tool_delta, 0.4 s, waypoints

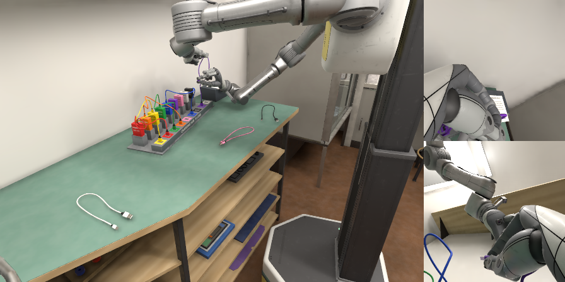R -73 361 1267, -92 -1 -40, 11 -97 -22, 0, tips 18 46 134, 17 60 137, 7 48 68, -11 47 60. L -44 264 1310, 75 35 56, 66 -31 -68, 0, tips 19 -45 122, 20 -54 123, 7 -48 69, -11 -46 61. Base. Camera 1373, -2 48 88, 100 4 0

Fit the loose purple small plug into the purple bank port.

R500500500500500500501t504535480i509459476m500499500r500500500 L500500500500500500534t495528501i496468501m499501510r500503511 B500500500
